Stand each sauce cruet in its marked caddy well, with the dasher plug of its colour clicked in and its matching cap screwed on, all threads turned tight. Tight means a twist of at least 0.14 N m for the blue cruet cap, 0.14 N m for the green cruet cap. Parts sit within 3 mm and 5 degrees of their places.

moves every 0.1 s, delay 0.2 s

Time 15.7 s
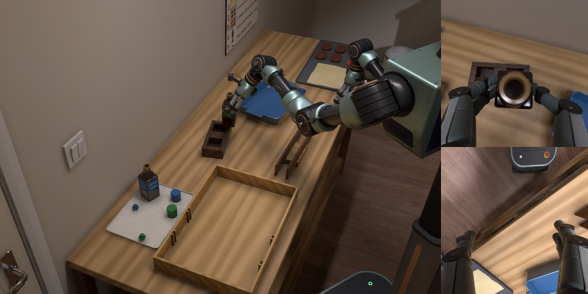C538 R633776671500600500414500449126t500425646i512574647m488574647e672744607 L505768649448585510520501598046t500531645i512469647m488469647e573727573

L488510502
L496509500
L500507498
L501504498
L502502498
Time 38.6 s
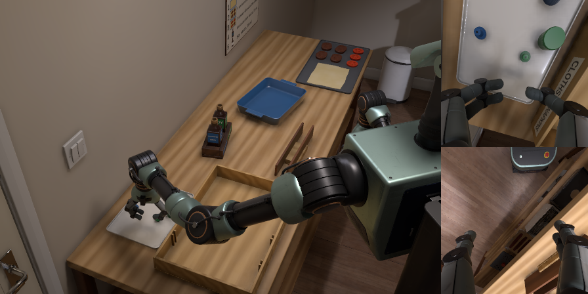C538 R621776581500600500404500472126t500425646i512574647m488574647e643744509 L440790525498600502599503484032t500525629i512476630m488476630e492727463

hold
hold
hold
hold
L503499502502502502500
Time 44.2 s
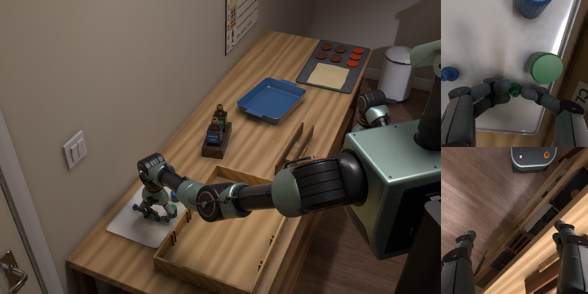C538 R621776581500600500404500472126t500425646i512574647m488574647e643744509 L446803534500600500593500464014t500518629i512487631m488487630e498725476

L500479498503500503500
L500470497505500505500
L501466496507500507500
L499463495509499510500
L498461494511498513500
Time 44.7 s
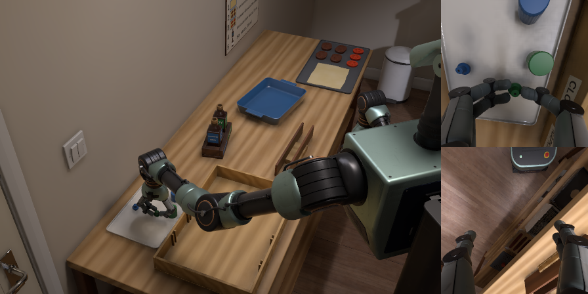C538 R621776581500600500404500472126t500425646i512574647m488574647e643744509 L445794534494600505593507464014t500518629i512487631m488487630e496730465

L496457493512498513500
L494451493512498513500
L494449493511498512500
L495453493509499511500
L496463494507499508500
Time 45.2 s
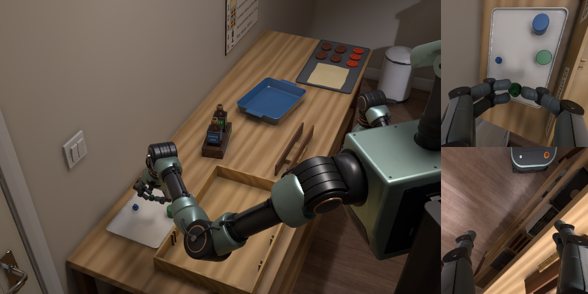C538 R621776581500600500404500472126t500425646i512574647m488574647e643744509 L441768531469592526589537473014t500518629i512487631m488487630e488727442

L498479497504499505500
L500490499
L501496499501500501500
hold
hold
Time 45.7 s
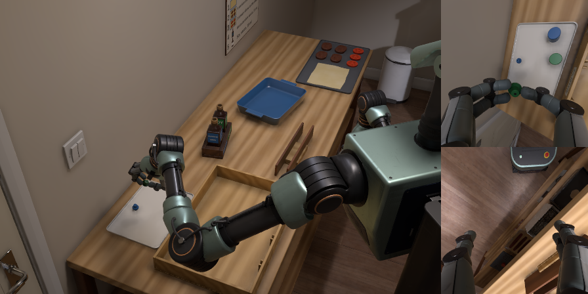C538 R621776581500600500404500472126t500425646i512574647m488574647e643744509 L440758530461587532585547477014t500518629i512487631m488487630e483720435

hold
B502499498
B510495492
B521489484
L503499504 B531483476
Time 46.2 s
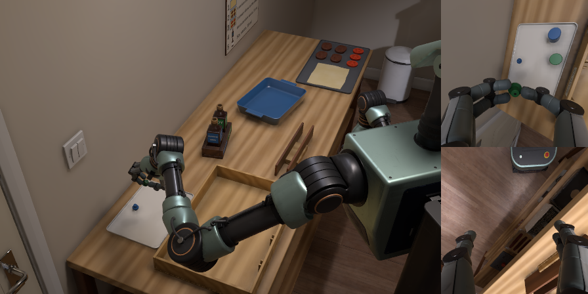C538 R622776581500600500404500473126t500425646i512574647m488574647e644744511 L440758530461586533585547477014t500518629i512487631m488487630e483720437

B540478468
B549473461
B553470457
B556467454
B556467454
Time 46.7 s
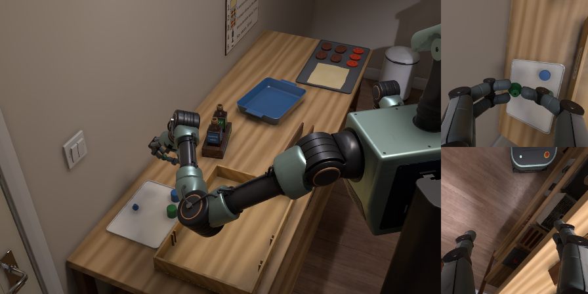C538 R643776602500600500401500483126t500425646i512574647m488574647e659744531 L457758572465586537582547467014t500518629i512487631m488487630e490721478

B555469455
B551471458
B546474462
B538479469
B530484475
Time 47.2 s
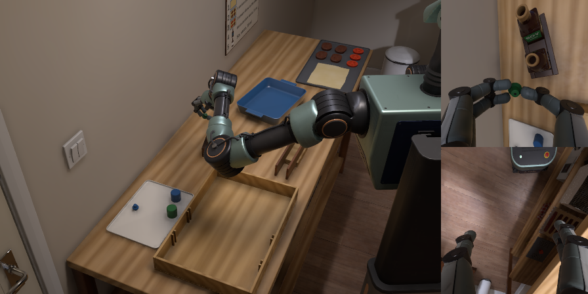C538 R679776627500600500400500500126t500425646i512574647m488574647e682744553 L491758628472586542575547454014t500518629i512487631m488487630e507720528

B520489483
B509495492
hold
hold
hold
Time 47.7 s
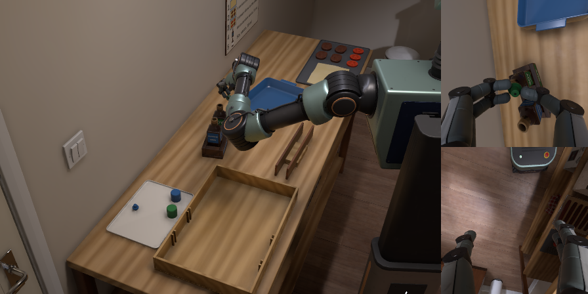C538 R695776635500600500400500507126t500425646i512574647m488574647e691745559 L507757649474586544572547449014t500518629i512487631m488487630e514720544

hold
hold
hold
hold
hold
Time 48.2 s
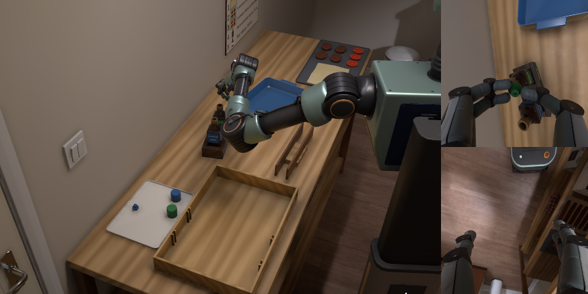C538 R694776635500600500400500507126t500425646i512574647m488574647e691744560 L507758649474586544572547449014t500518629i512487631m488487630e514720544

hold
L500498499499500499500
L498498499497500498500
L494498499494500497500
L489498499490500495500
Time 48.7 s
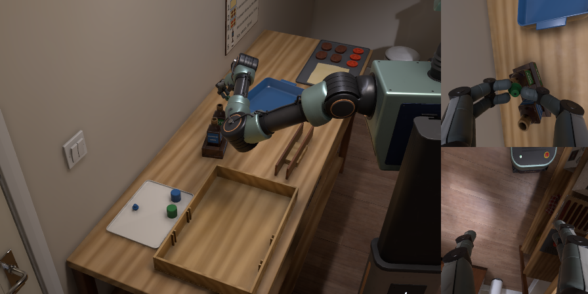C538 R694776635500600500400500507126t500425646i512574647m488574647e691744560 L506758648476587543573546449014t500518629i512487631m488487630e514720545

L485498499487499493500
L483498500485499492500
L485498500483500491500
L489498500482500489500
L493498500484500490500
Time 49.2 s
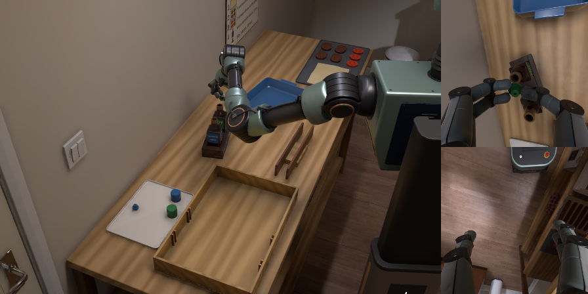C538 R694776635500600500400500507126t500425646i512574647m488574647e691744560 L499758648486597522577524441014t500518629i512487631m488487630e521719561

L497498499488500493500
L499498498493500497500
hold
hold
hold
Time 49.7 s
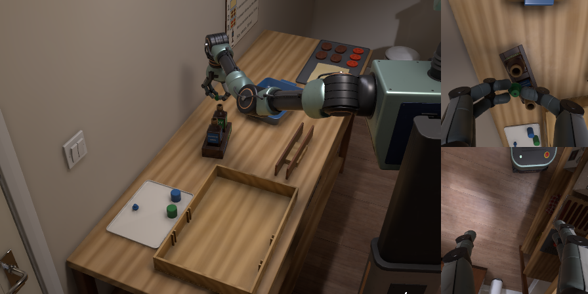C538 R694776635500600500400500507126t500425646i512574647m488574647e691744560 L496757649500600500579500438014t500518629i512487631m488487630e528712576

hold
hold
hold
L502499499
L502499499
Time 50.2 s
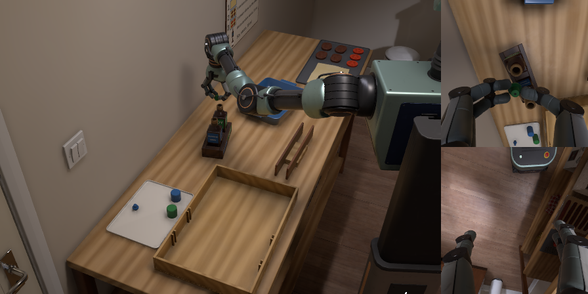C538 R694776635500600500400500507126t500425646i512574647m488574647e691744560 L496757648499600500579501438014t500518629i512487631m488487630e528712576

hold
hold
L503500500500500499500
L504502502
L506505505500500499500
L508509506
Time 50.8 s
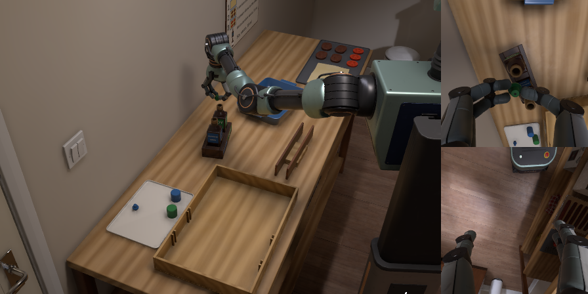C538 R694776635500600500400500507126t500425646i512574647m488574647e691744560 L497758649500600500579500438014t500518629i512487631m488487630e528712577

L507512504500500499500
L503513500
L501512499
L501510498
L501505498
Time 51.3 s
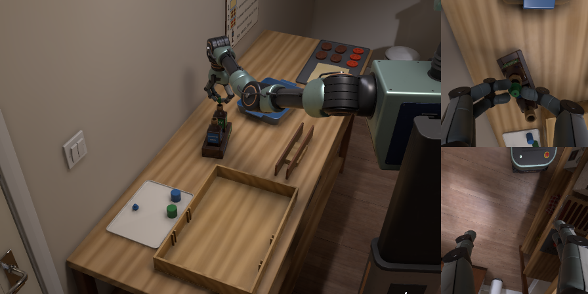C538 R694776635500600500400500507126t500425646i512574647m488574647e691744560 L499764651502600499579498438014t500518629i512487631m488487630e531713579

L502502498
hold
hold
hold
hold
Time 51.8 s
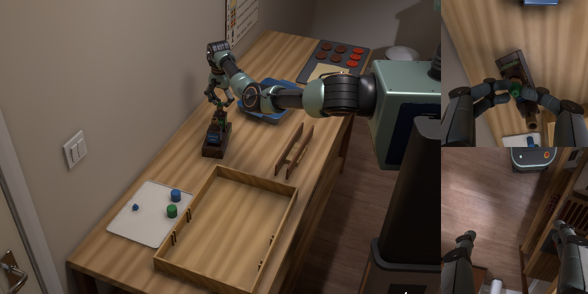C538 R694776635500600500400500507126t500425646i512574647m488574647e691744560 L499767651502600500579499438014t500518629i512487631m488487630e531713579

hold
L501498498
hold
L501498498
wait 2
L501498498t500497499i500503499m500502500
L501497498t500501500i500501500m500501500
L501498498t500502500i500498500m500498500
Lt500503500i500497500m500497500
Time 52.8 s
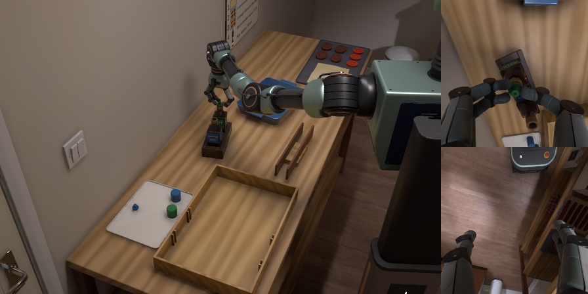C538 R694776635500600500400500507126t500425646i512574647m488574647e691744560 L499767651502600500579499438014t500518630i512487631m488487631e531713579

L501497499t500505500i500493500m500494500
L501494499t500506500i500490500m500491500
L501490499m500492500
L500488499
L496490503
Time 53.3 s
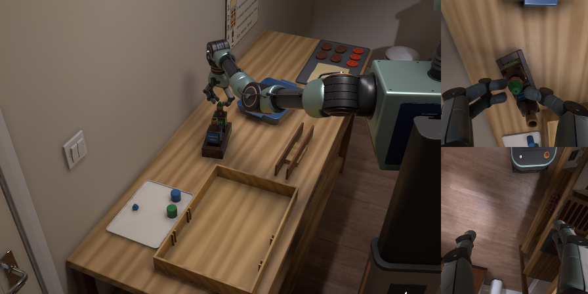C538 R694776635500600500400500507126t500425646i512574647m488574647e691744560 L498765651502600500579499438029t500524629i512478631m488478631e531713579

L491494506
L491497506
L495498504
L498498501
hold
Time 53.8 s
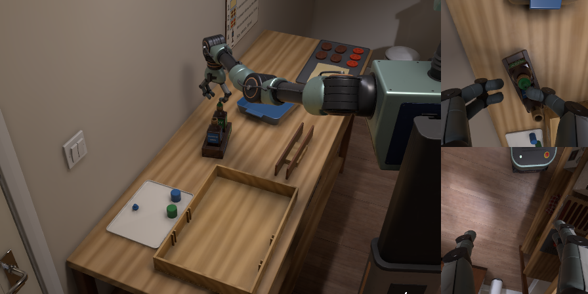C538 R694776635500600500400500507126t500425646i512574647m488574647e691744560 L494763655502600500579498438032t500526629i512476631m488476631e532705585

hold
hold
hold
L501500498
L502503498
L502507498
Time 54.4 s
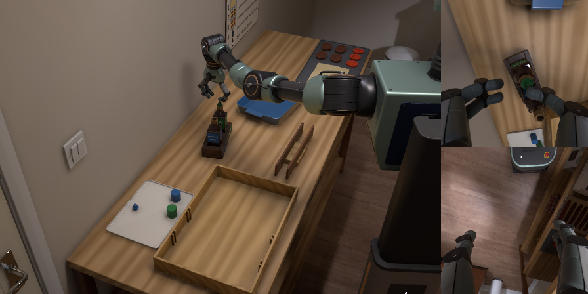C538 R694776635500600500400500507126t500425646i512574647m488574647e691744560 L494763655502600500579499438032t500526629i512476631m488476631e532705585

L502511498
L501513498t500500501
L501516498
L500517500t500501504
L499516500
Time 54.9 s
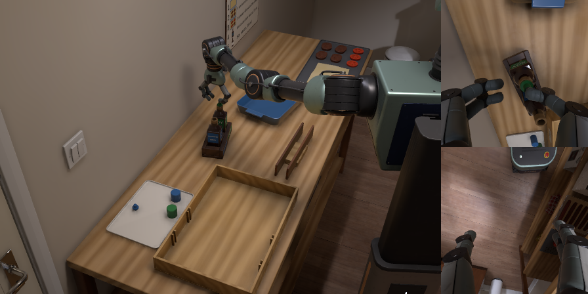C538 R695776634500600500400500507126t500425646i512574647m488574647e691744560 L495765654502600500579499438031t500524626i512476631m488476631e533704586

hold
Lt500503508
L498515501t500504509
Lt500505509
Lt500506510
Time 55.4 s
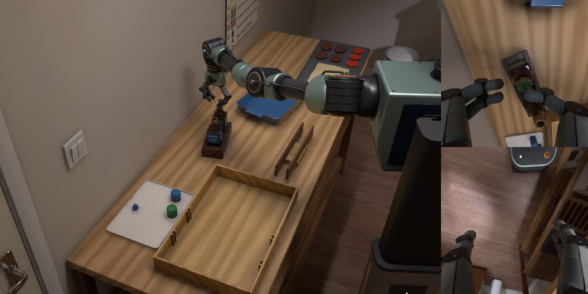C538 R695776634500600500400500507126t500425646i512574647m488574647e691744560 L495766654502600500579498438029t500522624i512476631m488476631e534702587

L498515500t500506510
L498510500t500507511
L498504500t500508511
L500494499502500503500t500509510
L503484497505501504500
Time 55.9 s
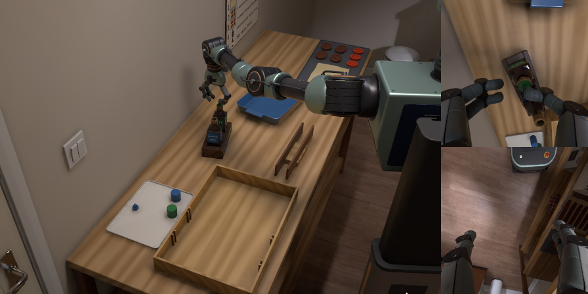C538 R695776634500600500400500507126t500425646i512574647m488574647e691744560 L495764654502600500579498438030t500524630i512476631m488476631e533703586

L506478494506502505500
L511480489507502506500t500499498
L518488486509503506500t500495494
L520494486509504506500t500495493
L519496487509504506500t500497495
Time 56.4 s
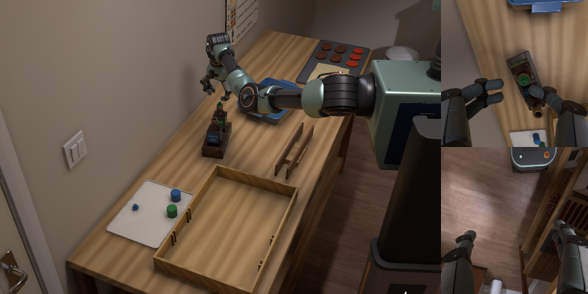C538 R694776635500600500400500507126t500425646i512574647m488574647e691745560 L498757652493599511576512436035t500528634i512476631m488476631e526717571

L522499485509505506500
L531504479510508507500
L536507475510509507500
L530506479507507504500
L517503488504504502500
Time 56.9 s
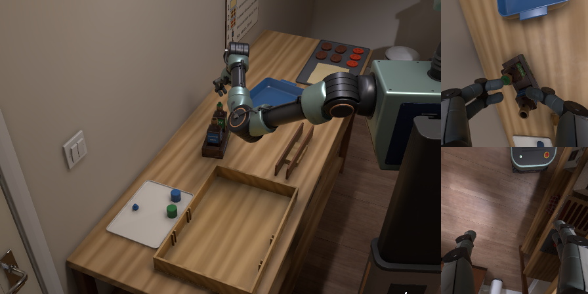C538 R694776635500600500400500507126t500425646i512574647m488574647e691744560 L510758644484595528567531432032t500525629i512476631m488476631e516721547

L507501496
hold
hold
hold
B499500500
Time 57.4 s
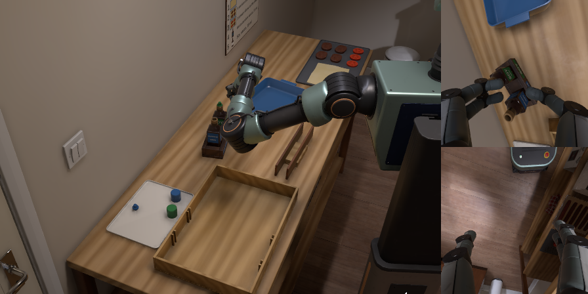C538 R694776635500600500400500507126t500425646i512574647m488574647e691744560 L516759640482593533562537431032t500525629i512476631m488476631e513720543

B494503498
B484508495
B473513491
B463517488
B454522485
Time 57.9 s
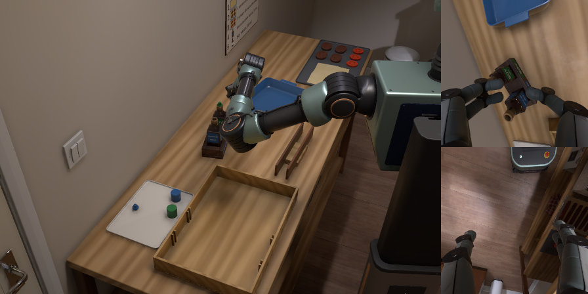C538 R694777631500600499400500508126t500425646i512574647m488574647e688745553 L516760638482593533561537430032t500525629i512476631m488476631e510719539

B447525483
B443527482
B441528482
B441528481
B443528481
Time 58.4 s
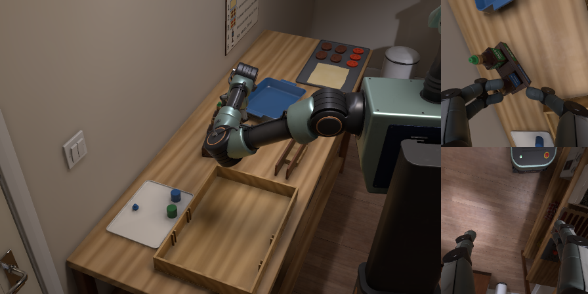C538 R686776600500600500401500513126t500425646i512574647m488574647e675744523 L508759618485593535557537427032t500525629i512476631m488476631e497719519

B446526483
B450524484
B458519487
B469515490
B478510493
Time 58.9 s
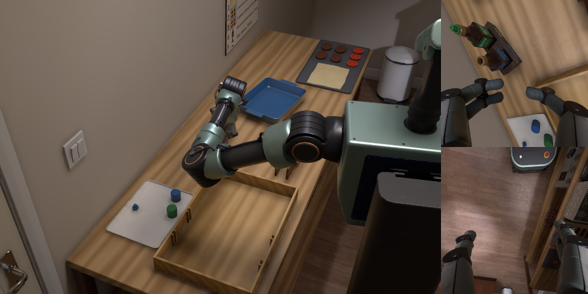C538 R675776569500600500402500520126t500425646i512574647m488574647e661744494 L499759598487593536552537423032t500525629i512476631m488476631e483720502

B489505496
hold
hold
hold
hold
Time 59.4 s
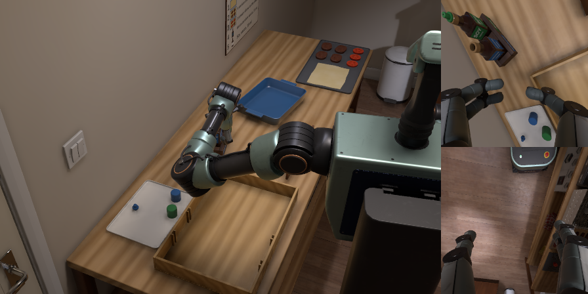C538 R673776561500600500402500522126t500425646i512574647m488574647e658744488 L497759593488593536551537422032t500525629i512476631m488476631e481720498

hold
hold
hold
hold
hold
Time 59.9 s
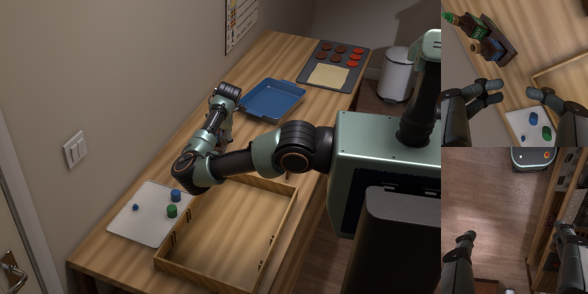C538 R672776561500600500402500522126t500425646i512574647m488574647e658744488 L497759593488593536551537422032t500525629i512476631m488476631e480720498

L500499499
L495498498
L487499497499501500500
L470502496496503499500
L452507494494504498500
